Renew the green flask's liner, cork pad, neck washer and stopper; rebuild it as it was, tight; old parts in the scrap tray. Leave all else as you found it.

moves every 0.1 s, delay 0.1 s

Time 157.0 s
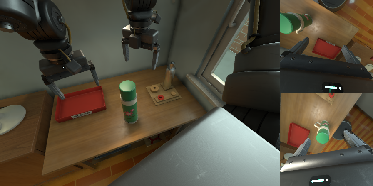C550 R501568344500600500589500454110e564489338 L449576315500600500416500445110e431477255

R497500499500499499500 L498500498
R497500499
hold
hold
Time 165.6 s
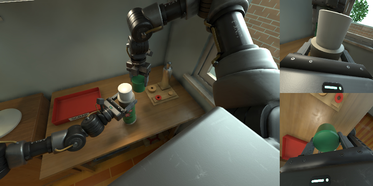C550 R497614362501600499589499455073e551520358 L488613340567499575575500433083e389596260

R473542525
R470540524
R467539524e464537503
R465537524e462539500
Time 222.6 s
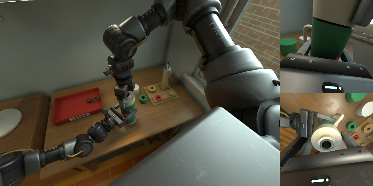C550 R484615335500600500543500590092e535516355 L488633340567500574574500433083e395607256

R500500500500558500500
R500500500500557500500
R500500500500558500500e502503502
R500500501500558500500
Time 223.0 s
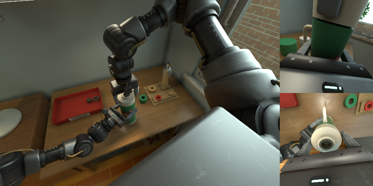C550 R484615335500600500596500529092e535518355 L488633340567500574574500433083e395607256

R500500500500557500500
R500501500500557500500e500503501
R500501501500557500500
R499500501500557500500
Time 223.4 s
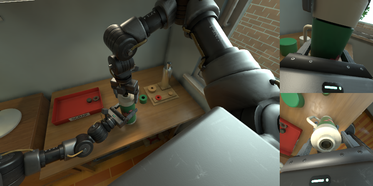C550 R484615335500600500586500449092e535519356 L488633340567500574574500433083e395607256

R500500500500558500500
R500500500500558500500e501502501
R500500500500557500500
R500500500500557500500
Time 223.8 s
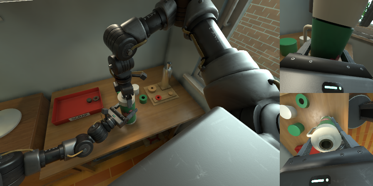C550 R484614335500600500521500402092e536521357 L488633340567500574574500433083e395607256

R500501501500558500500e501504502
R500501501499554500500
R500500500500534500500
R500500500500513500500
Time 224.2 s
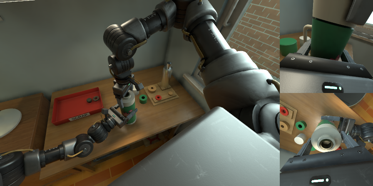C550 R484615335500600500452500412092e536523357 L488633340567500574574500433083e395607256

hold
R500500501500500500460
R500500501500500500460
R500500500500500500460
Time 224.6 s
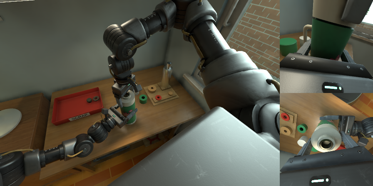C550 R484615335500600500450500413083e536523357 L488633340567500574574500433083e395607256

R500500500500500500490
R500500500500500500490
R500500500500500500490
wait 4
R500500500500477500500
R500500500500454500500e500495498
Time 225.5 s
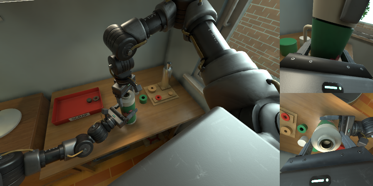C550 R484615335500600500460500408083e536523357 L488633340567500574574501433083e395607256

R500500500500443500500
R500500500500442500500
R500500500500443500500e499495498
R500500500500443500500
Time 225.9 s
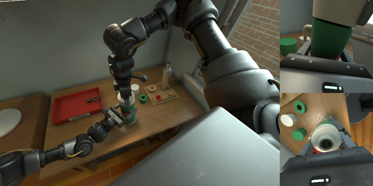C550 R484614335500600500540500409083e536520356 L488633340567500574574500433083e395607256

R500500500500443500500
R500500500500443500500e499496498
R500500500500442500500
R500500500500443500500
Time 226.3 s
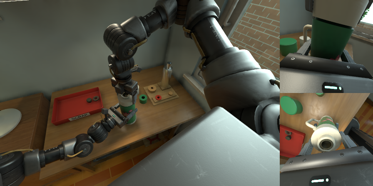C550 R484614335500600500595500468083e536519356 L488633340567499574574501433083e395607256

R500500500500443500500e498495498
R500500500500443500500
R500500500500442500500
R500500500500443500500e498496497
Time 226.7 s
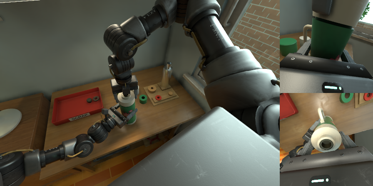C550 R484614335500600500587500549083e535517355 L488633340567499574574501433083e395607256

R500500501500443500500
R500500500500443500500
R500500500500442500500e499495498
R500500500500443500500
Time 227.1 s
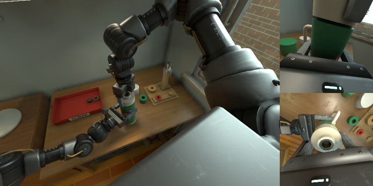C550 R484614335500600500523500597083e535515354 L488633340567500574574501433083e395607256

R500500500500443500500
R500500500500443500500e499495498
R500500500500443500500
R500500500500443500500
